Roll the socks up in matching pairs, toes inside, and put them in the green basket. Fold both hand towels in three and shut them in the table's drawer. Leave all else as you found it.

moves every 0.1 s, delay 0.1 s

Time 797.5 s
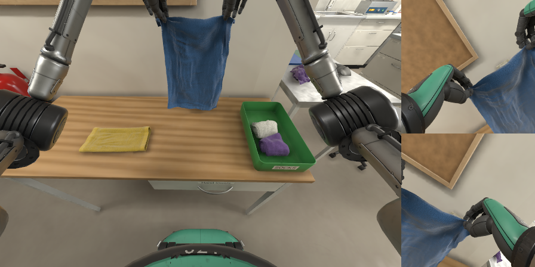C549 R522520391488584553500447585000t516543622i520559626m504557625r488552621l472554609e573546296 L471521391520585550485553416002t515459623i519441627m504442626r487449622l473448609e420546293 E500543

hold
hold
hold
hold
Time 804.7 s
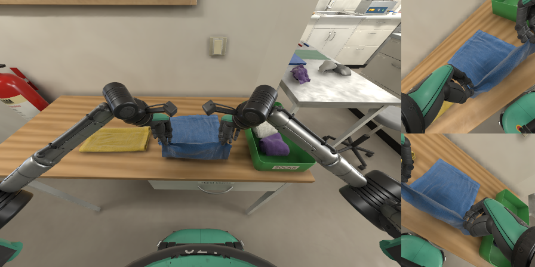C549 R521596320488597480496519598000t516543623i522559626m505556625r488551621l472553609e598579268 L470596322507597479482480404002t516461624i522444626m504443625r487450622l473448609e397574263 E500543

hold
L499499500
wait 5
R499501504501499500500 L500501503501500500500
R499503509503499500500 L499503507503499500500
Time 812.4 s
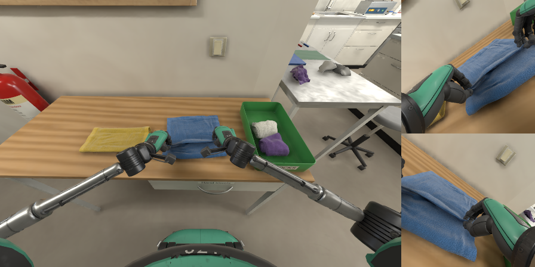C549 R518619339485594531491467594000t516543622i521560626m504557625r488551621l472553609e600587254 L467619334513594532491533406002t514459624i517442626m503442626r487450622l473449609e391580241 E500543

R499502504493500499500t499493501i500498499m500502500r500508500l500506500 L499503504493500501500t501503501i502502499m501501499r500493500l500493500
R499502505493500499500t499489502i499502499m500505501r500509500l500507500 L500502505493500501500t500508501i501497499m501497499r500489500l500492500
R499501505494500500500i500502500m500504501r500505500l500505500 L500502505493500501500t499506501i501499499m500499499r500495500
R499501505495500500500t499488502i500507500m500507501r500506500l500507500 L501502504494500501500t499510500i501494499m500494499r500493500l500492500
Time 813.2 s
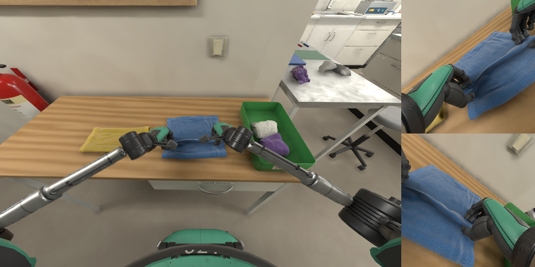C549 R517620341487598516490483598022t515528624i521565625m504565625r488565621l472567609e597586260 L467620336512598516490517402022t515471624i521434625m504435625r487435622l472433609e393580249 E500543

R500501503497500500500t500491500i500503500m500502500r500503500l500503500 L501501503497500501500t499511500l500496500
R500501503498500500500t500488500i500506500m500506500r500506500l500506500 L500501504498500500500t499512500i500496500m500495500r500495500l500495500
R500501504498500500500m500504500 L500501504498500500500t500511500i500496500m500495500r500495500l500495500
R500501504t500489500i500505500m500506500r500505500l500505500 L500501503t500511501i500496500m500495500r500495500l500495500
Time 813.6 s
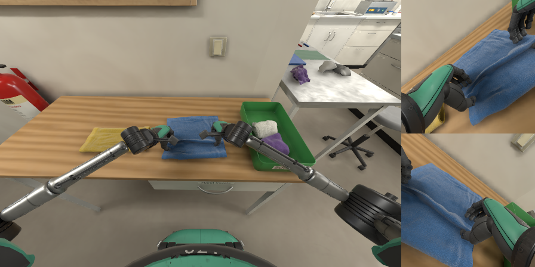C549 R517620343487598511490487599036t515520624i521570625m504570625r488571621l472573609e595585262 L467620338511599511490512401036t515480623i521429625m504430625r487429622l472427609e394580251 E500543

R499501503498500500500t499490500i500504500m500504500r500504500l500504500 L500501503498500500500t500510501i500496500m500495500r500496500l500495500
R499501503t499490500i500505500m500505500r500505500l500505500 L500501503498500500500t500509501i500496500m500496500r500496500l500496500
R500501503498500499500i500504500m500504500r500504500l501504500 L500501503498500501500t500509500i500496500m500496500r500496500l500496500
R500501503t500492500i500505500m500504500r500505500l501505500 L500501503t500509500i500496500m500496500r500496500l500496500
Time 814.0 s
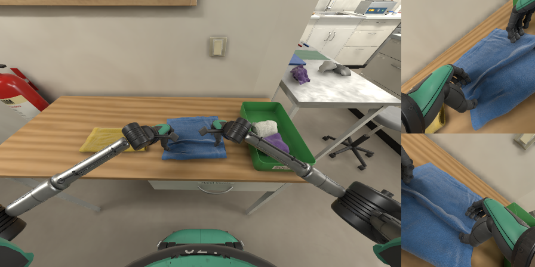C549 R517620344487599508490490599050t515512623i521576625m504576625r487576621l472578609e594585264 L467620339511599508490509401048t515487624i521424625m504424625r487424622l472421609e395580253 E500543

R500501503499500500500t500493500i500505500m500504500r500505500l500504500 L500501503499500500500i500496500m500496500r500496500l500496500
R500501503499500500500t500493500i500505500m500504500r500504500l500504500 L501501503499500500500t499508500i500495500m500496500r500496500l500496500
R500501503499500500500t500493500i500505500m500505500r500505500l500504500 L501501503499500500500t499507500i500496500m500496500r500496500l500496500
R500501503t499494500m500504500l500503500 L500501503t499507500i500496500m500496500r500495500l501498500
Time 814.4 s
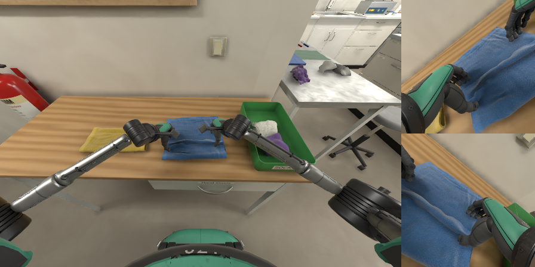C549 R517620345488599506490493599061t515506624i521582625m504581625r487582621l472584609e593585265 L467620340511599506490507401060t515494624i521419625m504419625r487419622l472416609e397580255 E500543

R500501503t499494500i500504500m500505500r500505500l500504500 L500501503t500506500i500496500m500495500r501495500l501496500
R499501503500500500500i500504500m500504500l501501500 L500501503500500500500t499506500i500496500m500495500r501496500l500496500
R499501503t499494500i500504500m500504500r500504500l500504499 L500501503t499506499i500496500m500496500r500496500l500498500
R500501504500500500500t499494500i500504500m500504500r500504500l500504499 L500501504t500506499i500496500m500496500r500496500l500497499
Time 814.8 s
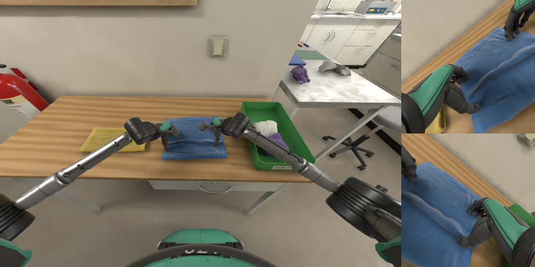C549 R516620347487599505490494599070t515502624i521587625m504587625r487587621l473588609e592585266 L467620342511599505490506401070t515499624i521414625m504413625r488413622l472410609e397581256 E500543

R500501504i500504500m500504500r500504500l500505498 L500501504500500500500i500495500m500496500r500496499l500496499
R500501503500500500500t499495500i500504500m500504500r500504500l500503499 L500501504t499505500i500495500m500496500r500496499l500495498
R500501503t499496500i500504500m500504500r500504500l500504498 L500500503500500500500m500496500r500496500
R500501503500500500500t499497500i500503500m500504500r500504500l499505498 L500500503t499503500i500497500m500496500r500496500l500496498
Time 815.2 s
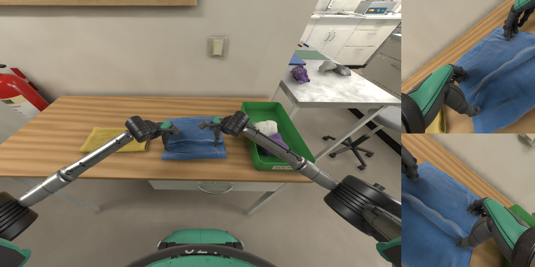C549 R516620348487599504490495599082t515496624i521592625m504592625r487592621l473592608e591584267 L467620343511599504490505401081t515504623i521408625m504408625r488408621l473407608e398581257 E500543

R500501503t499498500i500503500m500503500r500503500l499504498 L500501503i500497500m500496500r500497500
R500501502500500500500 L500501502500500500500t499501500m500498500r500498500l499496498
Rt499501500 L500500502t499499501
R500501501t499502500 Lt499498501
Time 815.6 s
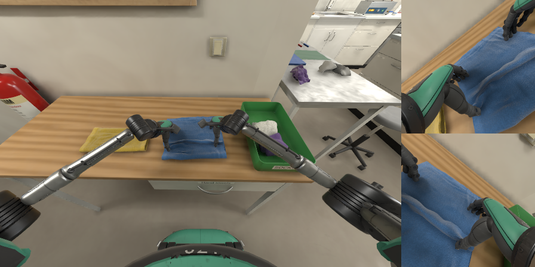C549 R516620349487599503490495599088t515493624i521595626m504595625r487596621l473593608e591584268 L467620344511599503490504401087t515507623i522405625m504404625r488404622l473407608e399581258 E500543

Rt499503500 Lt499497501
Rt499504501 Lt499496501
Rt499505501 Lt499495501
R500500501t500504501r500499500l500503499 Lt500495501i499500500m500501500r500501500
R501495500t500508501i500498500m500499500r500494500l500499501 L499496499i499501500r500505500l499500500
R501491498502500501500t500504500m500498500r500498500l500501500 L499491498502500499500t500490501i500505500m500503500r500506500l500502501
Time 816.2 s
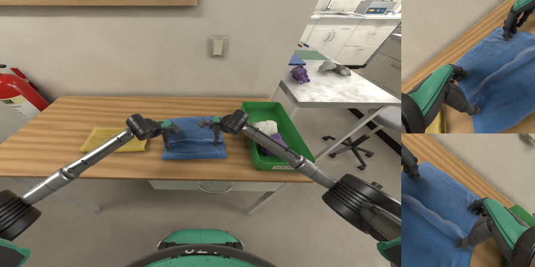C549 R516620349487599503490496599085t515495624i521595626m504595625r487595621l473594607e590584268 L467620344511599503490504401085t515505624i521405625m504405625r488404622l473407608e399581258 E500543

R500489495503499501500t500504501r500497500l500498501 L499489496503499499500t500496500i500502500m500502500r500501500l500498499
R500489493502499501500t501511501i500494501m500496500r500496500l500497501e508496497 L499489494503499498500t500498499i500503500m500504500r500501500l500499500e492495496
R501493492502500501500t500504500i500497500r500498500l500499500 L500493493503500499500t500499499
R500497491502500501500t500505500i500497500m500499500r500498500l500499501 L501497492t500495500i500504500r500506500l499503501
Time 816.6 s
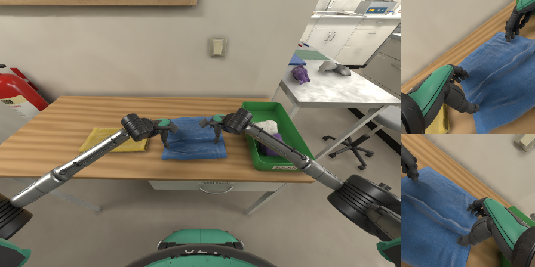C549 R517615347486599506489492599071t515505625i521591626m504592625r487590621l473591608e593583267 L467615342513599507491508401076t515499624i521408625m504408625r488408622l473408608e397579256 E500543

R499500489t500496499i500501499m500498500l500499501 L501500492501500500500t500498500i500502500m500502500r500502500l500501501
R500500489501500500500t500501499i500497500m500495500r500496500l500495501 L501499492502500499500t500496500r500504500l500503501
R500500488502500500500i500496500l500496501 L501500491t500487500i500506500m500504500
R499499488t500504500i500495500m500495500r500495500l500496500 L502500490501500500500t500496500i500505500m500505500r500505500l500503500
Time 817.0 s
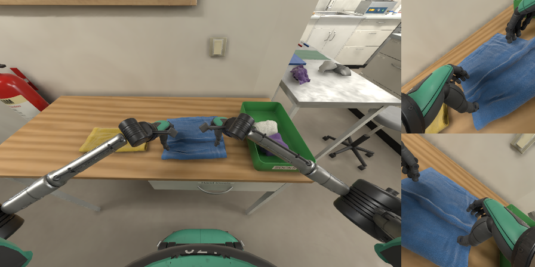C549 R517615342485599509489490599068t515506624i521589626m504588625r487587621l473588609e595584264 L467615339513599510491511401068t515494624i521411625m504411625r488413622l473412610e395579254 E500543

R500500489501500500500t500505500i500496500m500495500r500496500 L501499492501500500500t500498500i500505500m500505500l500501499
R500500490502500500500t500505500i500496500m500495500r500495500l500496500 L501500492502500500500t500498500i500501500m500501500r500505500l499503499
R499500490t500504500i500495500m500495500r500496500l500497500 L501500493t501487499i500506500m500502500
R500500492501500500500t500504500i500495500m500495500r500495500l500496500 L502500494501500500500t500497500i500505500m500505500r500504500l499498498
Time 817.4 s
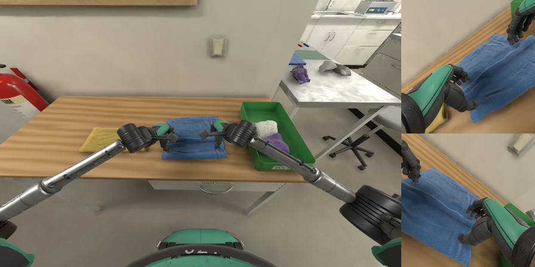C549 R516615338485598511489487599057t515511624i521583626m504582625r487582621l473583609e597584261 L468615335513598512491513401057t515487624i521417625m504415625r488418622l473418611e393579251 E500543

R500500494501500500500t500504500i500495500m500496500l500497500 L501500495t500499500i500505500r500503500l500502499
R500502496t500504500i500496500m500496500r500497500l500497500 L501501496t499502500i500503500m500505500r500503500l500504500
R500506498498500500500t499500500i500499500m500499500 L500506499498500500500t500498500i500501500m501500500
R500511499495500500500t500507499i500496499m500498499r500494500l500494500 L500511500496501500500t500491499i500504500m500501500l500502500
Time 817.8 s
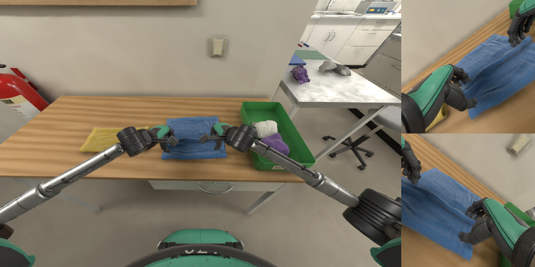C549 R516616335485598512489486598047t515515624i521577626m504576625r487577621l473579609e598585260 L468616333513598512491513401047t515483624i521423626m504421625r488422622l472420609e393579250 E500543

R500512500495500500500t500502500i500498500m500499500r500499500l500499500 L500512500495501501500t501500500i500501500r500501500
R500509501496500500500t500504500i500498500m500498500r500497500l500497500 L500510500496500501500t500495500i500504500m500503500r500506500l500506500
R500505500t501508499i500495500m500496500r500496500l500496500 Lt500504500i500499500r500501500l501500500
Rt501511498i500493499r500495500l500495500 Lm500502500r500499500l500498500
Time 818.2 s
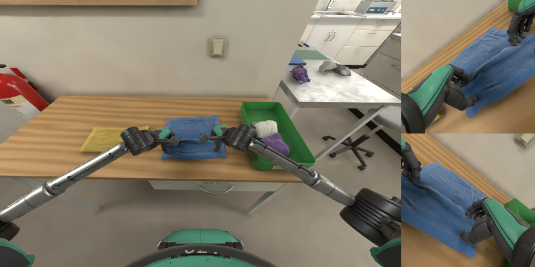C549 R516620335485599506489492599041t515519624i521575625m504574625r487573621l473575609e597586260 L468620333512599506490507401040t515479624i521426626m504422625r488426622l472424609e394580251 E500543

Rt500507499i500495499m500497500r500495500l500495500 Lt500505500l500497500
Rt500502500m500497500r500495500l500496500 Lt500505501
Rt500499501i500499500l500497500 Lt499504501
Rt500498501l500498500 Lt499505501i500499500m499500500r500498500l500499500
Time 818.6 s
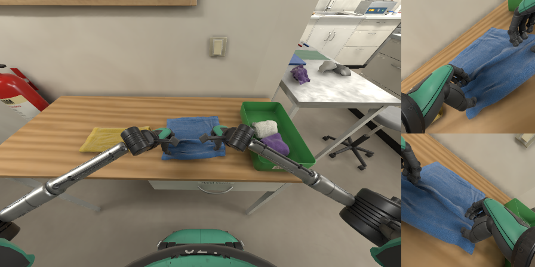C549 R516620335485599506489492599029t516526623i521569625m504570625r487568622l472569609e597586260 L468620333512599506490507401044t515482624i521424626m504423625r488424622l472421609e394580251 E500543

Rt499497501i500501501m500501501r500501500l500501500 L500502500
R500502501499500499500t499496501i500502501m500502501r500504500l500504500 L500502501t499505500i500498500m500498500r500498500l500498500
R500502502t499490500i500509500m500508500r500511500l500512500 L500502502499500500500t499506500i500497500m500496500r500497500l500497500
R500502502499499500500t499496500i500502500m500502500r500505500l500505500 L500503502i500498500r500498500l500498500
R500502502498499500500t499492500i500506500m500507500r500508500l500507500 L500503503499500499500t500508500i500496500m500495501r500496500l500497500
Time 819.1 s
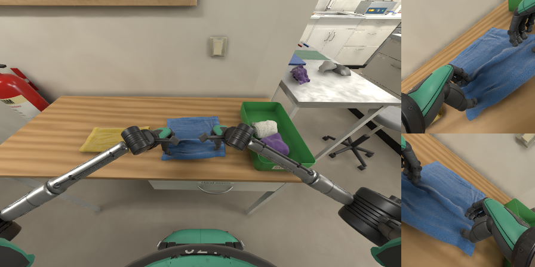C549 R516620336486599505489493599035t515522624i521573625m504572625r487572622l472574610e596586261 L468620334512599506490507401048t515485625i521422626m504422625r488421622l472419609e395580252 E500543

R500502502i500501500m500504500r500502500l500502500 L500503503499500499500i500498500r500498500l500498500
R500502503t499488500i500507500m500510500r500507500l500507500 L499503503499500500500t500510499i500496500m501493500r500496500l500496500
R500502503499500500500t500493500i500501500m500505500r500501500l500501500 L500503502499500500500t500508499i500498500m501495500l500498500
R500502503t500488500i500506500m500509500r500507500l500506499 L500503502t499510499i500495500m500492500r500494500l501499500
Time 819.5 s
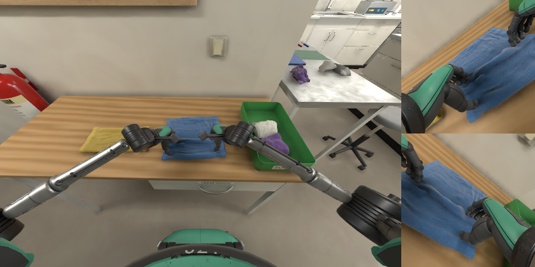C549 R516620337486599504488495599048t515516624i521578625m504579625r487578622l472581610e596585262 L468620335513599504490505401056t515489624i521419626m504418626r488418622l472415609e395580253 E500543

R499502502t500492500i500502500m500506500r500503500l500502499 L500502502t499509500r500494500l500497500
R499502502t500487500i500508500m500511500r500509500l500507499 L500502502t499511500i500495500m500491500r500492500l500495499
R500502502t500491500i500503500m500506501r500503500l501502500 L500502502499500500500r500493500
R500502502499500500500t500487499i500507500m500509500r500506500l501505500 L500503502t500510499i500496500m500493499r499493500l500498499
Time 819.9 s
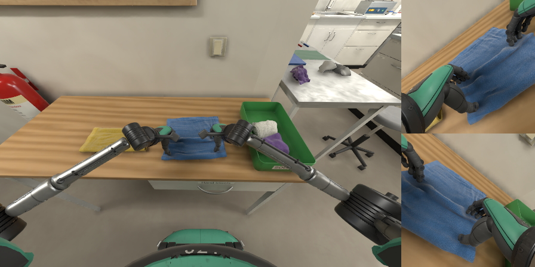C549 R516620338486599503488496599062t515508624i521583625m504588625r487584622l472586609e595585262 L469620336513599504490505401068t515495624i521414626m504410625r488411622l472411609e395580253 E500543

R500502502i500504500m500505500r500503500l500503500 L500503502t500510499i500496500m500493500r499494499l500496499
R500502502t500488499i500506500m500507500r500505500l500504499 L500502502t500509499i500496500m500494500
R499501502t500490499i500505500m500506500r500506500l500504498 L500502502t500510499i500496500m500494500r500495499l500496499
R499501502t499491499i500504500r500507500l500504498 L500502502i500497500r500497500
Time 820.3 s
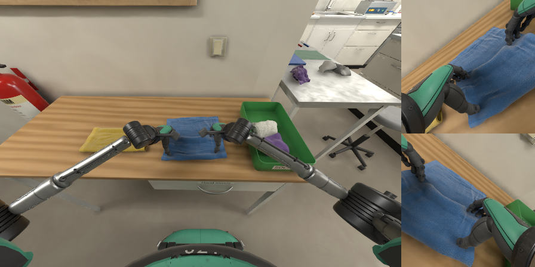C549 R516620339486599502488496599079t515499624i521590626m504595625r487589622l472591608e595585263 L469620337513599503490504401080t515502624i521409626m504404625r487404621l472406608e396580254 E500543

R499502502t499492499i500505500m500505500r500507500l499506498 L500502502t499508499i500496500m499495500r500496500l500497499
Rm500503500 L500502502
R500501502t500495499i500504500m500504500r500505499l499506497 L500502502t499506499i500496500m499495500r500496500l500496498
R500501503r500504499 L500502502r500498501
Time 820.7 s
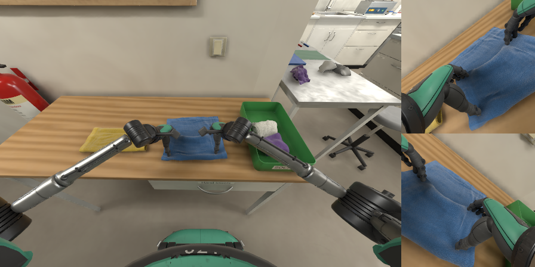C549 R516620340486599502488496599092t515491624i521596626m504601625r487598622l472595607e594585264 L469620338513599503490504401090t515508624i521404626m504401625r487400621l472403606e397581255 E500543

R500501503t500496499i500504500m500504500r500504500l500505498 L500502503t499505499i500496500m500494500r500496501l500497498
R500501503m500501500r500501500 L500502503499500501500r500498500l500498499
R500501503499500500500i500504500r500502500l499506497 L500502502t500504499i500497500m500494500r500497500l500498499
R499501503m500499500r500501500 L500502502i500499500m500497500r500499500l500497498
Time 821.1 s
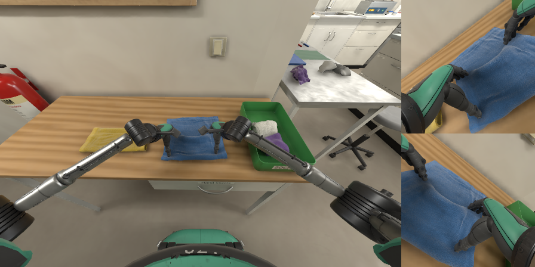C549 R516621341486599502488497599096t515487623i521601626m504604625r487602621l473598606e594585264 L469620339513599502490503401096t515512623i521399626m504397625r487396622l472400604e397581256 E500543

Ri500502499m500501500r500503500l500504498 L500502503t500497501i500504500m500501500r500503500l500499500
R500500502l500503498 L500501503i500502500m500502500l500501501
R500500503t499501500 L500501503t500497501i500498499m500499500r501500500l500499500
Ri500505499m500501500r500501500l500502499 Lt500499500i500495499r500497500l500498499
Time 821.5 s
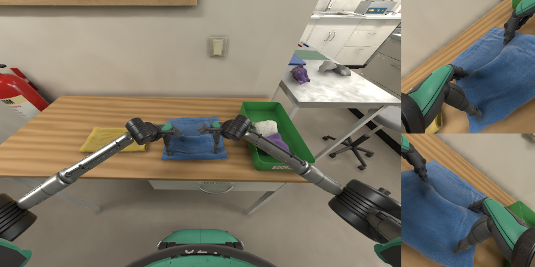C549 R516621342486599501488498599096t515486622i521600626m504604625r487604621l472602604e593585265 L469620340512599502490503401096t515512623i521401626m504397625r487398622l472398604e398581256 E500543

R499500502t499502500 Li500495499m500497500r500496500
L500502501i500497499
Rt500503500 Li500499500m500498500r500498500
hold
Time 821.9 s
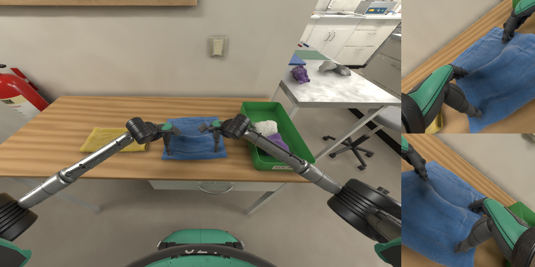C549 R515621343486599501488498599096t515487622i521605624m504605625r487605621l472603603e593585266 L469621340512599502490503401096t515512623i521395625m504395625r488394622l472396603e398581257 E500543

Rt500503500 L500501501m500498500
Rt500504501 Lt500498501
Rt501504501
R500501500
hold
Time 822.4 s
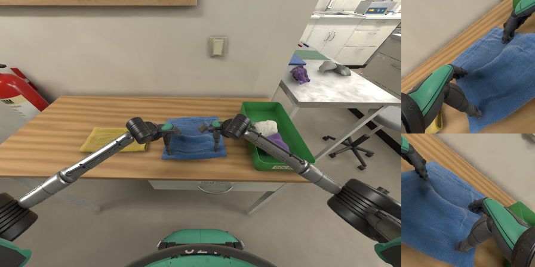C549 R515621343486599501488498599096t515491622i521605624m504605625r487605621l472604603e593585265 L469621340512599502490503401096t515512623i521395624m504395625r488394622l472396603e398581257 E500543

R500501501 Lt500498500r499500500
R500501501e502497502
hold
hold
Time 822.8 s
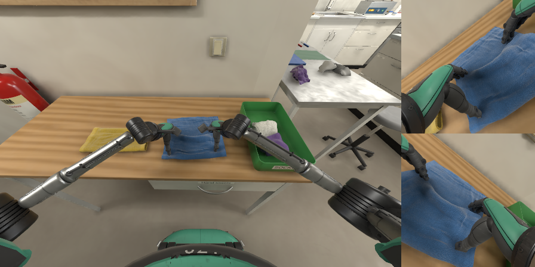C549 R515621343486599501488498599096t515491623i521605624m504605625r487605621l472604603e593585266 L469621340512599502490503401096t515511623i521395624m504395625r487394622l472396603e398581257 E500543

Lr500501500
hold
Lt500498500
Lt500497500
Lt500496500
hold
Lt500498501
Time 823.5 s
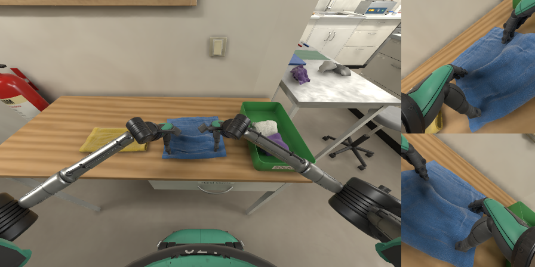C549 R515621343486599501488498599096t516491623i521605624m504605625r487605621l472604603e593584266 L469621340512599502490503401096t515508623i521395624m504395625r487394622l472396603e398581257 E500543

Lt500498501
hold
Lt500499500
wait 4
R500494501501500500500t500503501i500499500m500499500r500499500l500499500 L500495500t500498501i500502501m499501501r500502500l500501500
R500488501502500500500t500505502i500496501m500496500r500497500l500498501 L500489500501500499500t500495502i500504501m499504501r500505499l500503502
R500485501503500500500r500497500l500498501 L500486500503500499500t500496502m500505500r500505500l500502501
